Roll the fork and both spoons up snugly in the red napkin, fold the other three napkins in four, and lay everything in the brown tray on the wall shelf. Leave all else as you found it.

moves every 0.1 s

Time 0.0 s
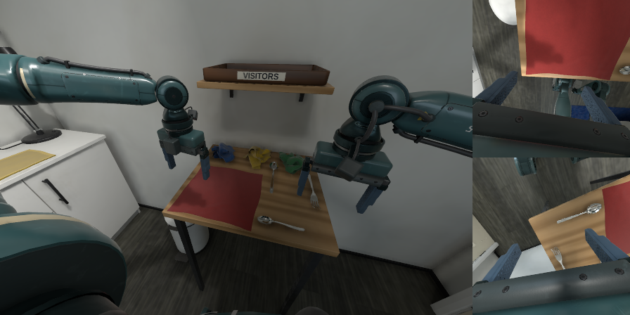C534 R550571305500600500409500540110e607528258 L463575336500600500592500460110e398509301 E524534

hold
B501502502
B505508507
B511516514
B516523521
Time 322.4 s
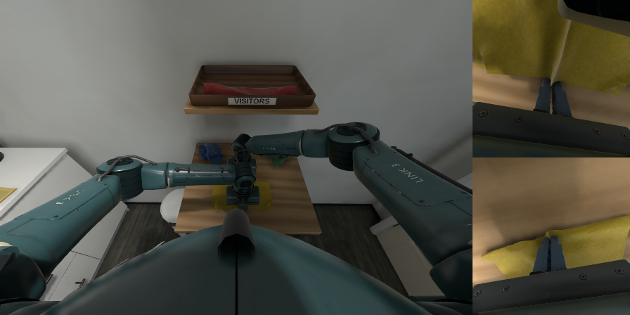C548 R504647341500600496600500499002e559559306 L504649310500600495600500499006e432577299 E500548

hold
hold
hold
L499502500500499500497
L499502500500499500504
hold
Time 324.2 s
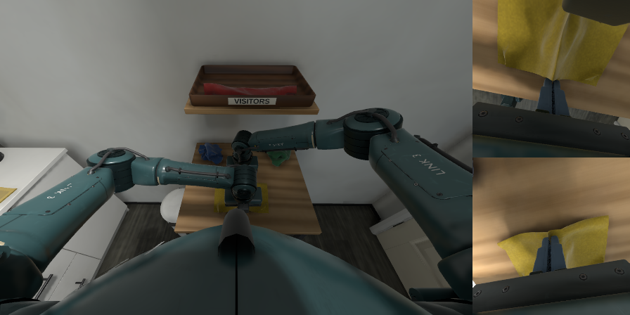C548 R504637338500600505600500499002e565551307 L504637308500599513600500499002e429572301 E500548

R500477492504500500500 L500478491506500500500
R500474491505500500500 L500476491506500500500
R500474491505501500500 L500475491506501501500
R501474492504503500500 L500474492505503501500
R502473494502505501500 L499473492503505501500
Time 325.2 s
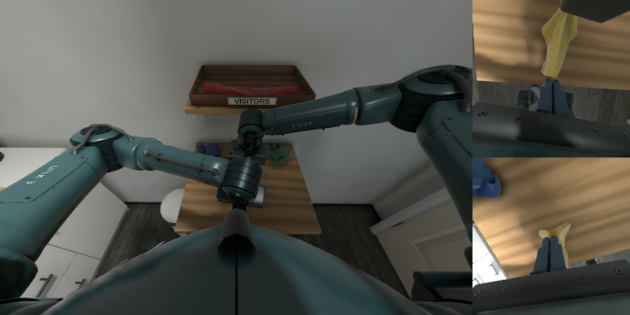C548 R508610331498599516598505481002e576533305 L502610301502596529598504481002e428559305 E500548

R510486493500514503500 L495486499501514503500
R511488494500516504500 L494488501501516504500
R512489494500518505500 L494489501502518504500
R512490494499518505500 L495490501502518504500
R512492494499517504500 L495492501501517504500
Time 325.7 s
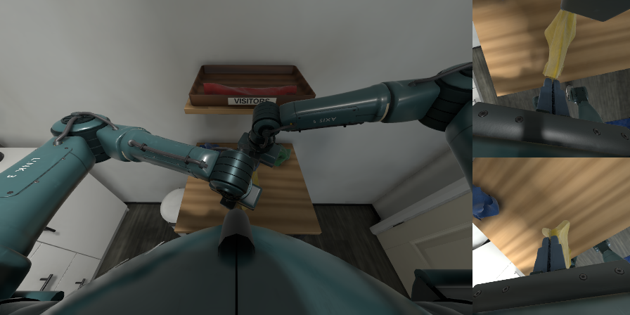C548 R514604327495599516587512453002e585530302 L499604301504595531587512453002e425553306 E500548

R509495496500513503500 L496494501501513503500
R506497497500509502500 L497496500501509502500
R503498499
hold
hold
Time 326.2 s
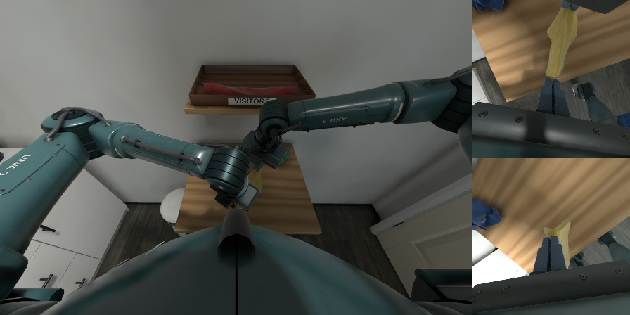C548 R516603326495598517581514443002e589529300 L498603301505595531581514444002e423550306 E500548

R500500500
hold
hold
hold
hold
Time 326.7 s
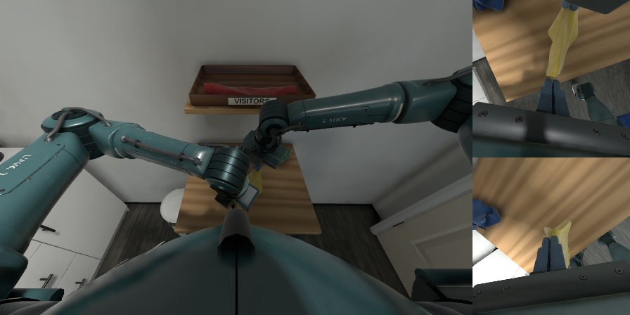C548 R516603326495598517581514444002e589529300 L498603301505595531581514444002e423550306 E500548

hold
hold
hold
hold
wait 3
R504493495501506501500 L500493500500506501500
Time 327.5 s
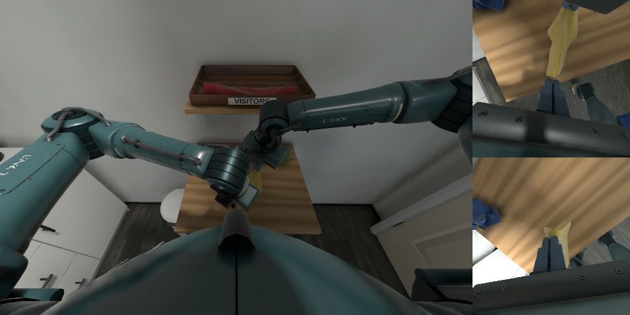C548 R516603326495598517581514444002e589529300 L498603301505595531581514444002e423550306 E500548

R509486490501512503500 L500486500500512502500
R512480486501515504500 L500480499501515504500
R513478485500516504500 L501478499501517504500e499478502
R513476487500517504500 L501476499501517504500e500479501
R512475489501516504500 L500474500501515504500e498481501
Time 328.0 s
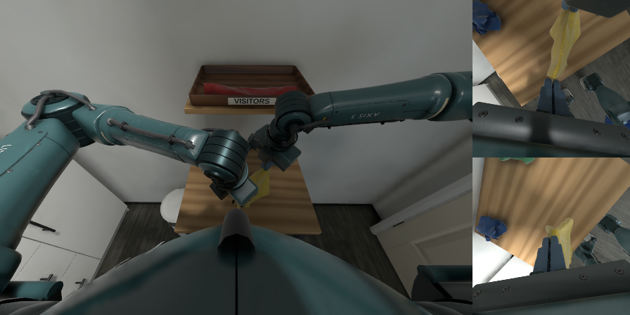C548 R522594320493598520563519425002e597525294 L498594301507595531563520425002e422542307 E500548

R511473493502513504500 L500473500502512504500
R511471495503510503500e514486485 L502471501503510503500
R510467496503509503500 L504467503504509503500
R510466496503508502500 L504466504504508503500
R509464497503507502500 L505464505503508503500
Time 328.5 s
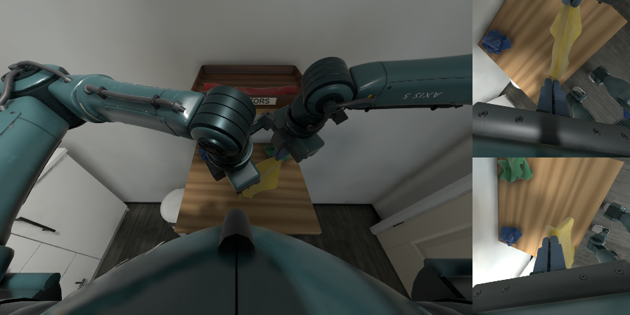C548 R527577316492596526546527415002e604518287 L499577302507594534546527416002e424531307 E500548

R509462498503507502500 L506463506503507502500
R509462498503507502500 L507462506503507502500
R509462499503507502500 L507462507503507502500e504468494
R508463500503507502500 L507463507503507502500e502463491
R508464500503508502500 L507463508504507502500e503470492
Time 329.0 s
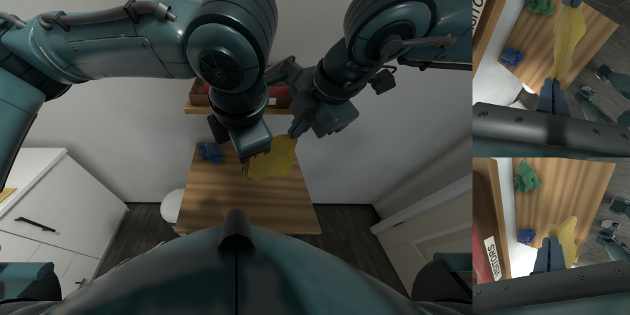C548 R532557315492594533534534412002e608511280 L503557305508592538534533412002e426516305 E500548

R509464500505507503500 L507464508506507503500e505477494
R510464502507506503500 L507464509507506503500e506472490
R510463503507506503500 L508464510508506503500e504467486
R509463505508506503500 L508463512508506503500e505471487
R509463507508506504500 L507463514508506503500
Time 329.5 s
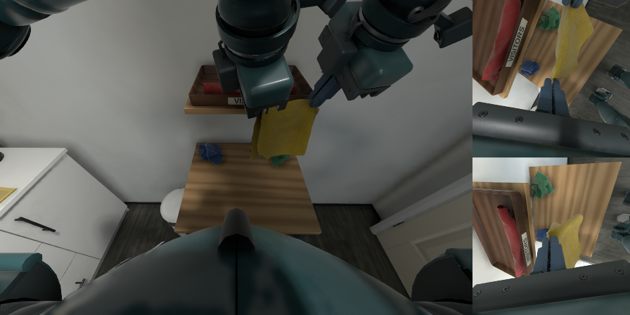C548 R537538317491589544521545413002e611506273 L507538310508587548521545414002e429502299 E500548

R510465508508506504500 L508465514508506503500
R510467509508506503500e502492489 L508467516509506503500
R508469510508506503500e501491491 L508469517509506503500
R507474511508506503500 L506473518508506503500
R506478512507505503500 L505478519507505503500
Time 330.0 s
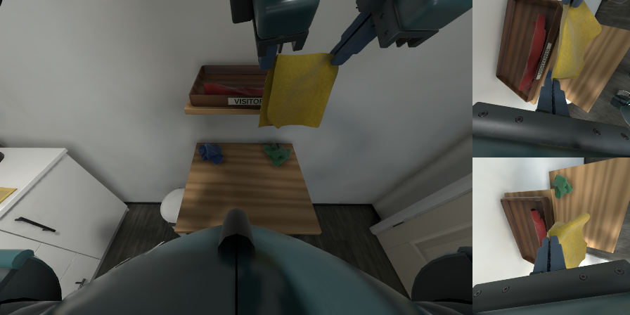C548 R541521321491581558509558419002e613502268 L511521318509580559509558419002e433495296 E500548

R505483515507504502500 L505484522508504503500
R505486518508503502500 L505486525508502502500
R504488523508502502500 L504487528508502501500
R504489528508501502500 L504488531508502501500
R503490532507501501500 L503490534508501501500
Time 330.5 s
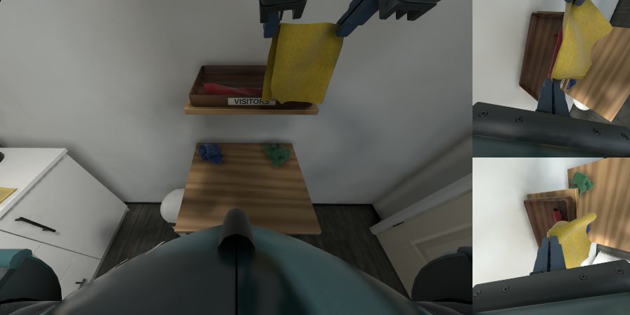C548 R544513332492573568503569427002e612502269 L513514331509572569503569427002e435494296 E500548

R503490534507501501500 L503490536508501501500e504500500
R503492536507502501500 L503491537507501501500e504501500
R503493537507502501500 L502492537507502501500e505504503
R502495536507501501500 L502496536506502501500e506510507
R501498535506501501500 L501498535506501501500
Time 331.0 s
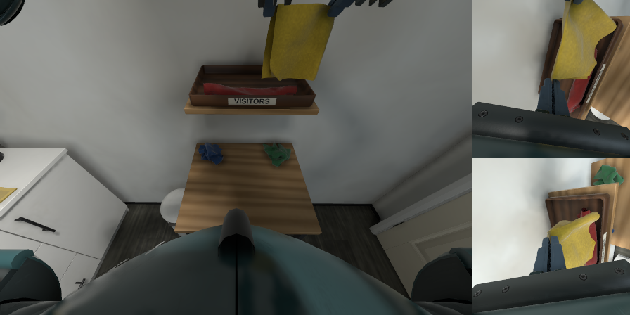C548 R545509350492564576500577436002e609503274 L515509350509564577500577436002e438496297 E500548

R501500534505501501500e493501509 L501500535505500500500
R501501533505500500500 L501500534505500500500
R501501534505500500500 L500502535505500500500
R500504534504500500500 L500503535505500500500
R500505534504500500500 L501505534504500500500
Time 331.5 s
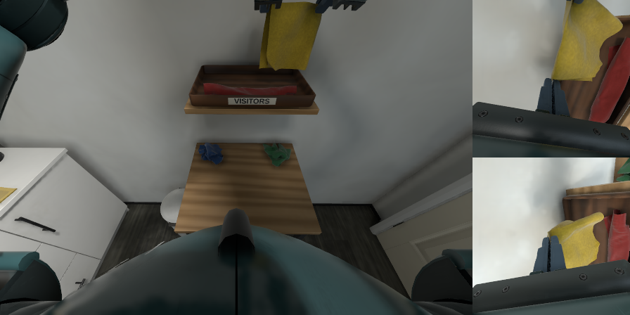C548 R546510369492558581499582442002e604505280 L515510369509557582499582443002e442501300 E500548

R500506533504500500500 L501505533504500500500
R501506530504500500500 L500505530
R500506528503500500500 L500506528503500499500
R500508527503500500500e490503510 L500508527503500499500
R499510526503500500500 L500511526503500500500
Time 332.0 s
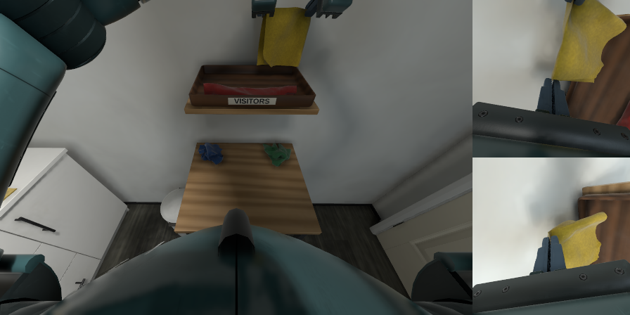C548 R546513385492553584499585447002e599507287 L515513385509553584500585447002e448506302 E500548

R500513524 L500512525503500500500
R500514522502500500500 L500513523
R500511517 L500511517502500500500
R500508512 L500509511
R501504506501500500500 L500504505
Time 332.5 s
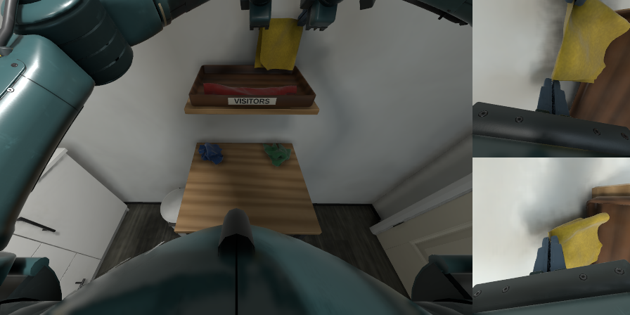C548 R546519395492551586499586449002e595511291 L516519395509550586499587450002e452511304 E500548

L500501502
hold
hold
hold
hold
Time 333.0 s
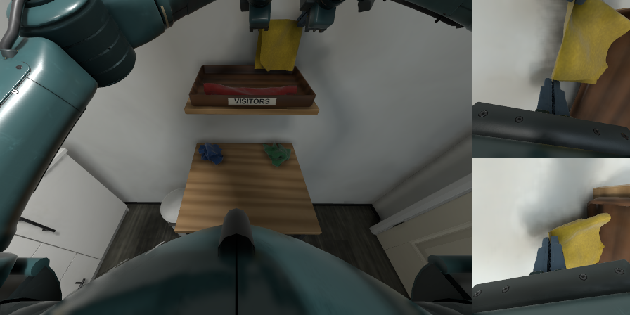C548 R546520396492550586499586450002e595511291 L516519396509550586499587450002e453512304 E500548

hold
hold
R500503495 L500503496e495497500
R500506492 L500506492e491497500
R500507495 L499507495
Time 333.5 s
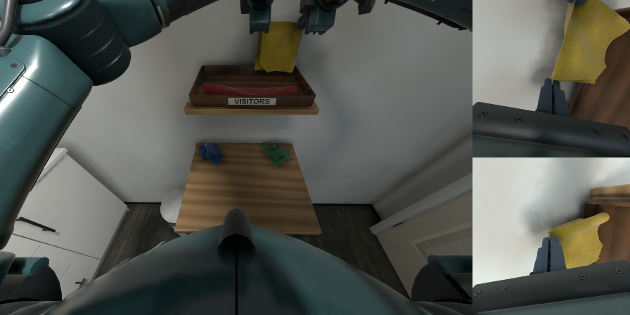C548 R546521394492550586499587450002e597512291 L516521394509550586499587450002e451511304 E500548

R500508501 L500508500
R499509505 L500508505
R500508507 L500508507
R500506511501500500500 L500506511501500500500
R500504514502500500500 L500505514502500500500
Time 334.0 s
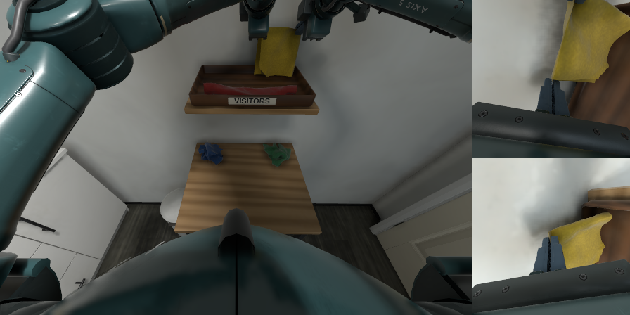C548 R546524397492550586499587450002e596513292 L515524397509549586499587450002e451513304 E500548

R500503515503500500500 L500503515502500500500
R500503512 L499503513502500500500
R500504505 L500503505
R500505498499500500500 L500505498499500500500
R500508493497500500500 L500508493497500500500
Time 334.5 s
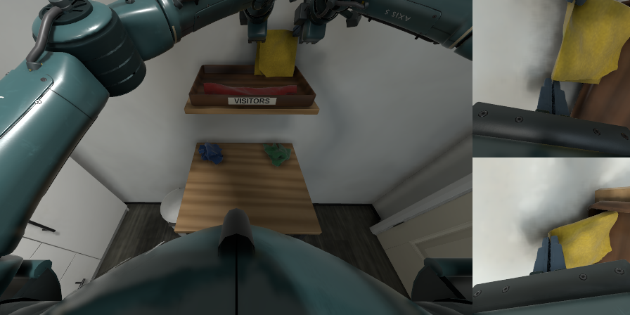C548 R546526401492548587499588452002e594515294 L516526401509548587499588452002e454515305 E500548

R501510491495500500500 L500510491496500500500
R500512490494500500500e503496497 L500512490494500500500
R500512489493500500500e503497497 L500512489493500500500
R500512487492500500500e503499498 L500513487492500500500
R500513486491500500500e503500498 L500513486491500500500
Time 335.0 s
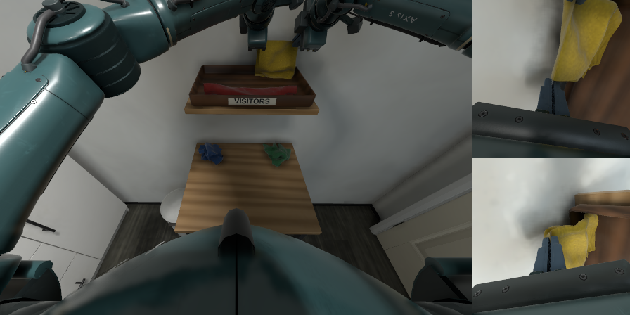C548 R546533395492557581499582442002e596515293 L515532395509557582499582443002e451516305 E500548

R500514486490500500500 L500514486490500500500
R500515485490500500500 L500515485490500500500
R500515485490500500500 L500515485490500500500
R500515484489500500500 L500515484489500500500
R500515483489500500500 L500515483488500500500
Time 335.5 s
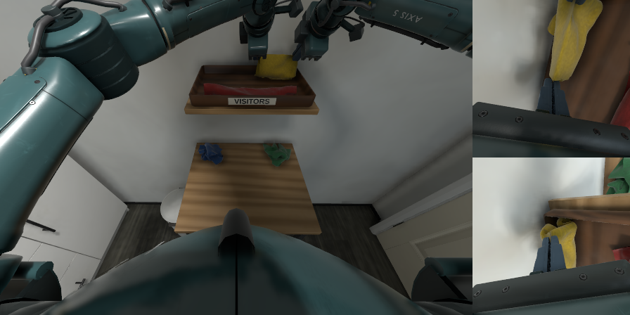C548 R546540387492571570499570429002e597515292 L515540388509571570499570429002e450518306 E500548

R500516483488500500500 L500516483488500500500
R500516483488500500500 L500516483489500500500
R499515484488500500500 L500515484489500500500
R499514484489500500500 L500514484488500500500
R500514484488500500500 L500513484488500500500
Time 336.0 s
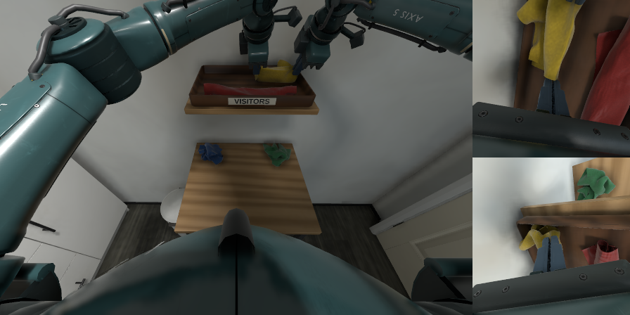C548 R546548378492584554499554416002e597516292 L515548379509584554499554416002e450520306 E500548

R501514484488500500500 L500514483488500500500
R500513485489500500500 L500513484489500500500e503502501
R500510488491500500500 L501510488491500500500e503500499
R500507491493500500500 L500506492494500500500
R500503495 L500503496496501500500
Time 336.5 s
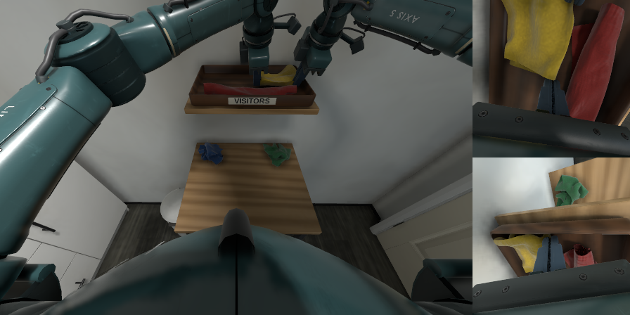C548 R546554372491592538499538408002e596517293 L515554372509592538499539408002e451521307 E500548

hold
hold
hold
R501500497498500500500 L500499498499499500500
R501501494497500500500 L501499497498499500500
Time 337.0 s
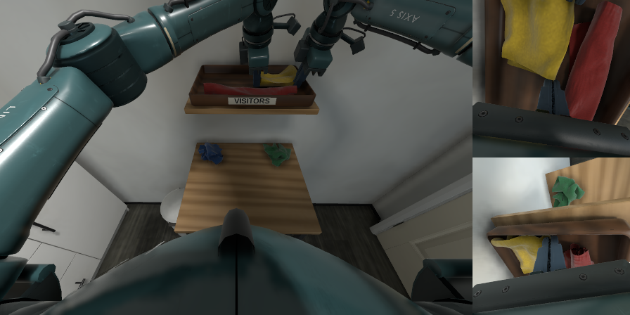C548 R546554370492593536499536407002e596517293 L515554371509593536499536407002e452521306 E500548

R501501492496500500500 L501499496497500500500
R501501491496500500500 L501499496496501500500
R500501493497500500500 L501498496496500500500
R500501495498500500500 L501499497
R500500497498500500500 L501500499499500500500
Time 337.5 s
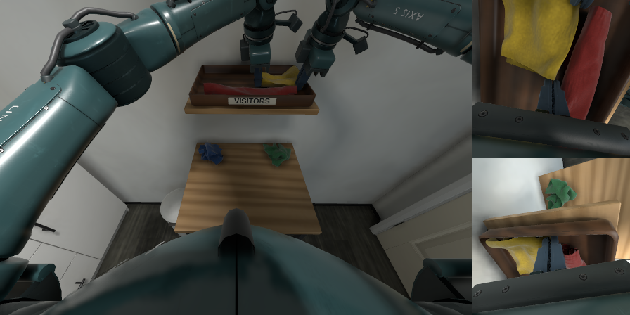C548 R546554367492595531499531405002e597517292 L516553369509595531499531405002e454520306 E500548

hold
hold
hold
R500501501500500500510 L499500500500500500510
R500500502500500500514 L499500501500500500514
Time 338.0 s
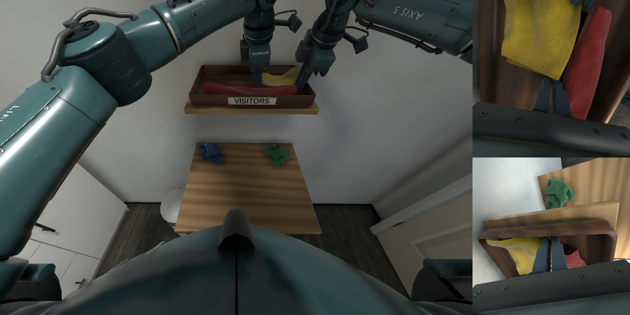C548 R546554367491595530499530405008e596516293 L515553369509595531499531405012e454520306 E500548

R500500502 L499500501
R500499501501500500504 L499500501
R500496500 L497497501
R501491499501500500500 L494494502501500500500
R501487499502500500500 L493490501503500500500
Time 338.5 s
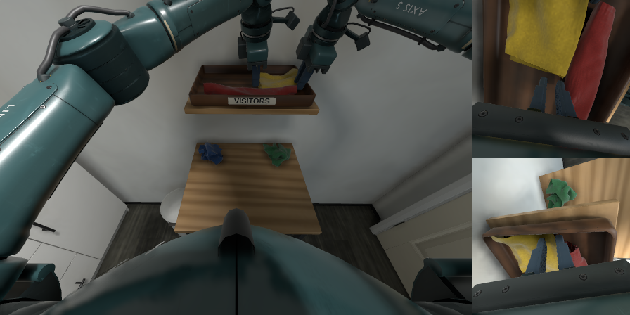C548 R546552367492595532499532405017e596516292 L514552370509594532499532405016e453520306 E500548

R502484499503500500500 L493487501503500500503
R502481500504500500500 L494482500504500500500
R502478502505500500500e502489494 L495478499505500500500
R502480503505500500500 L496479498505500500500
R502483504504500500500 L496482499504500500500
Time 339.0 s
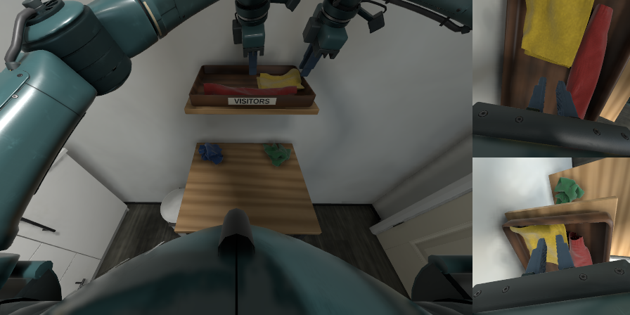C548 R547542368492592539499539408017e597512290 L511542370509592539499539408019e448516306 E500548

R502491503 L499490500
R500497501501500500500 L500497500
R500500500
R500500500 L500500500
R500500502500501500495
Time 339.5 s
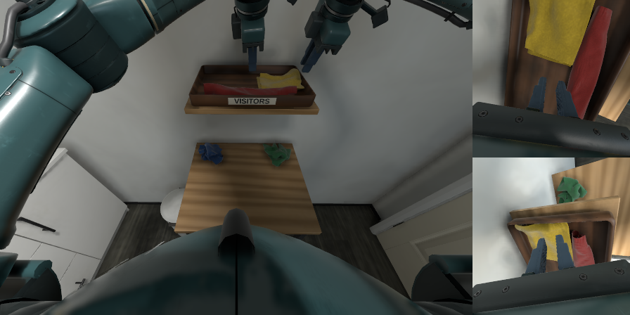C548 R548541368492591540499540409017e597511290 L511540370509591540499540408019e448515305 E500548

R499502511500501499500
R497504521501501497495
R496505530501502496496
R496506533501502495500
R497507530501502496497
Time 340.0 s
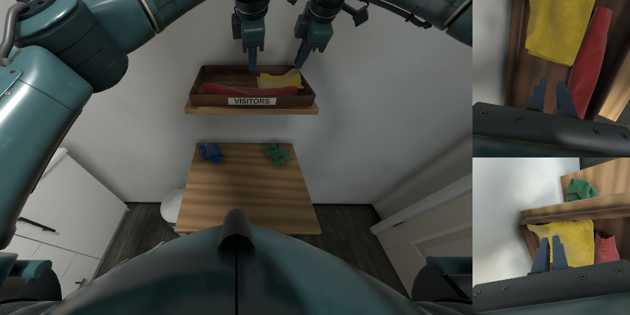C548 R546543381498591541499541409002e587511296 L511540370509591540499540408019e448515305 E500548

R498507526501501497500
R499509520
R499511515
R499513511
R499514508
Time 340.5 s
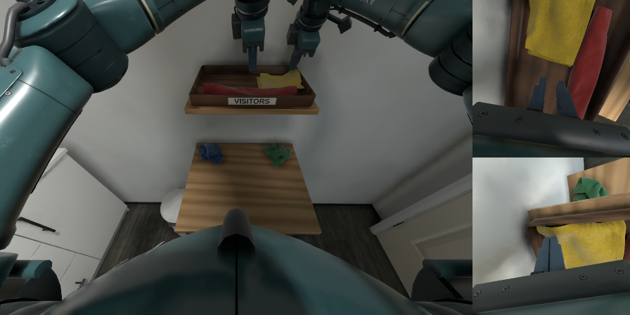C548 R546548390500591542499542409000e577514301 L511540370509591540499540408019e448515305 E500548

R500513504
R500513502
R500513500
R500512500
R500509500
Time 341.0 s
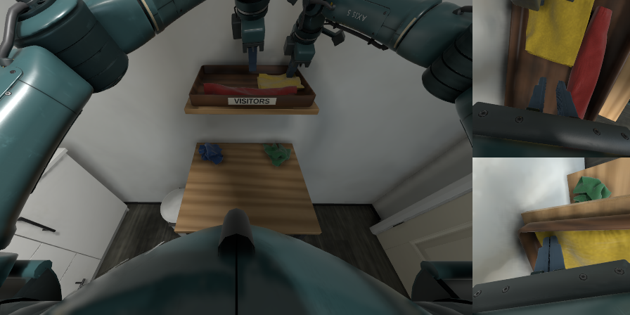C548 R545555391500591542499542409000e578517302 L511540370509591540499540408019e448515305 E500548

R501506500
R501498500
R500492499
R500484498
R500478494
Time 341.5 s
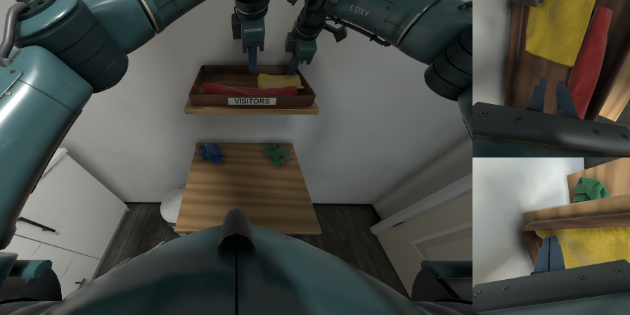C548 R546551390500591542499542409000e578517301 L511541370509591540499540408019e448515305 E500548

R501474483
R502474471
R503477466
R502483469
R501491481
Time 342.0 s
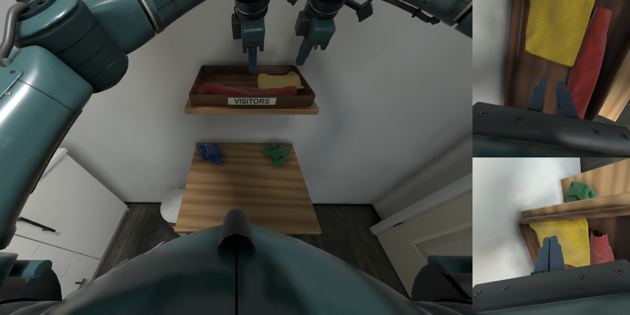C548 R546540376500591542499542409000e588510295 L511540370509591540499540408019e448515305 E500548

hold
R500500499
hold
R500500498500499499506 L499499498
R500499487499495498500 L496498489500501502500
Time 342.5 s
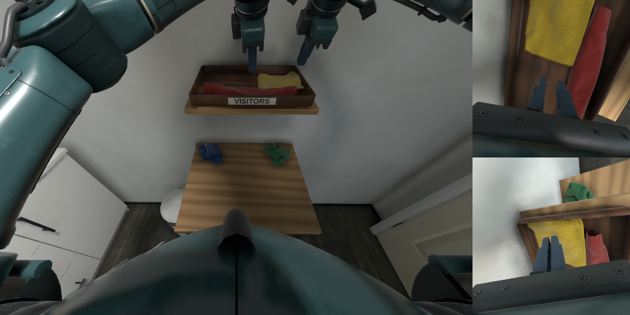C548 R546539374500591542501542409002e589510294 L510540369509591540499540408019e447515305 E500548

R500498473497490496506 L492497478500503504500
R500497462496486494500e519493485 L489495469499504506500
R500497457496483493503 L487494464498504506500e478491497
R500497455496482493500 L486496462498504507500e479490496
R500499454495482493504 L485498461498505507503
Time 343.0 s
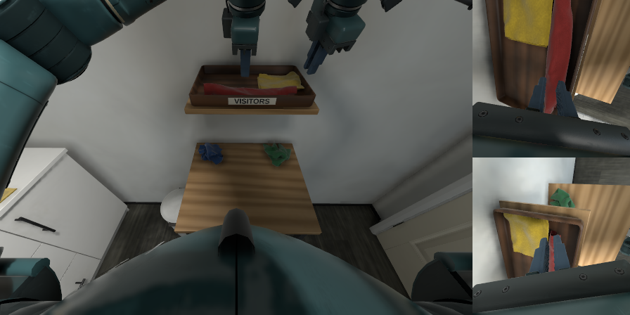C548 R546538354500593536530535411013e599507287 L504538352502592538488538408019e437511305 E500548

R499501451495483493500 L482501458498507506500
R499503449496483494503 L479503455498509505500e469498495
R500506447496483495500 L476507451497510504500e465492490
R500510448496483495503 L475509450497510504500e465492488
R500512456496484495500 L475513458497511505500e468499490
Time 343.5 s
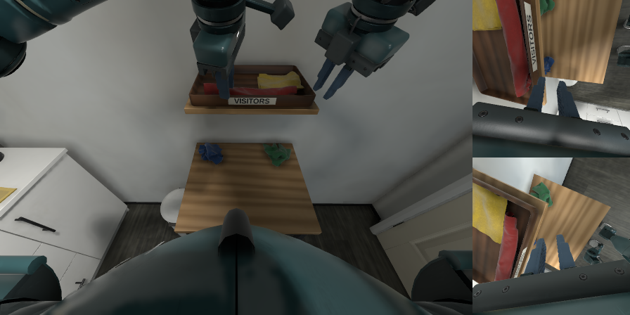C548 R546541327500595530559525423019e609508278 L492541328500593536470535411022e420509301 E500548

R500514466496484494500 L475515468498511505500
R499517477497483495500 L477519480499511505500
R499521485498482495500 L479523487500511505500
R499526490498483495500 L481529491501512505500
R499532492498483495503 L480535493502512505500
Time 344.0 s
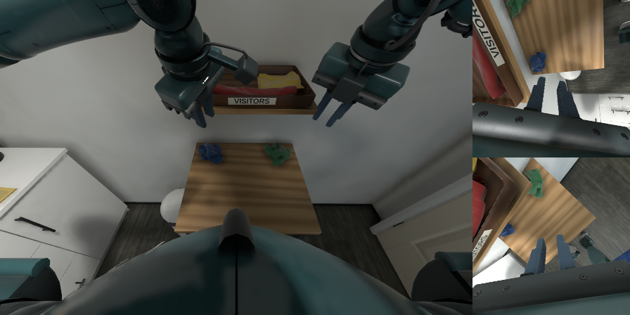C548 R546552317500596526582515444019e613513275 L481553320500593537449532420022e407514298 E500548

R499536493499482496500 L480541494503512505500
R499537493499482496500e505514500 L481543495503512505500
R499538494499483496500e503512501 L483544495503513506500
R498538496499483495500 L484544496503513506500
R498537497499482495500 L484543497502513505500
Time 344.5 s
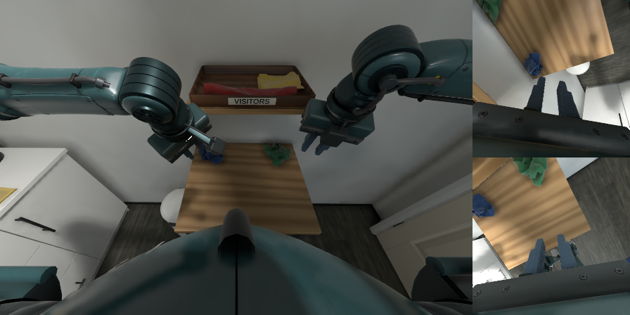C548 R545572314500597524596506473022e615520276 L471576318500591542429530436022e397526295 E500548

R498534498499482496500 L485540499502512505500
R498532499499483496500 L486537501504512506500e488515492
R498531501499483496500 L487535504505512507500
R498529501498482496500 L487534507506511507500
R498529502498482496500 L488534511506512507500
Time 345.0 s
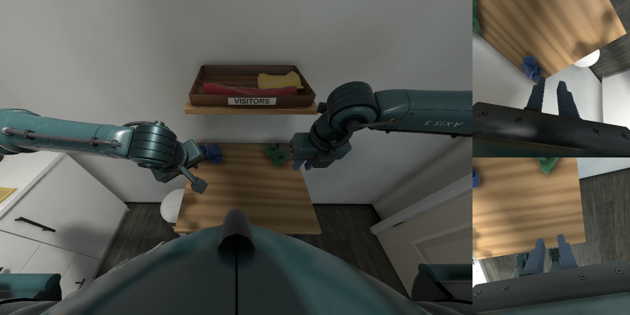C548 R544589314500598521600499506022e615527279 L464595320499587550414525456022e390536291 E500548

R498528502498482497500 L488533514506512507500
R498527502499483497500e495507506 L489532517506512508500
R498527503499483496500 L489531518506511507500
R497526503498482496500 L490530520506511507500
R497525503498482496500 L490530521506511507500
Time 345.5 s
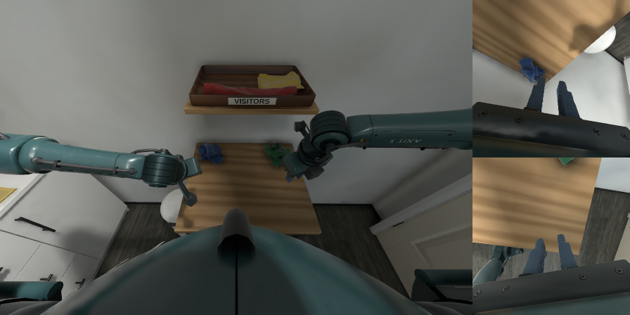C548 R543603316500598518593493537022e612532283 L459612329500581559404516477022e387543288 E500548

R497524503499483497500 L492528522505510506500
R497524503498483497500 L493528525504510506500
R497523505498482497500 L493527528503509507500e508504507
R496522506498482498500 L493526532502509507500
R496521505498483498500 L494525534502509507500
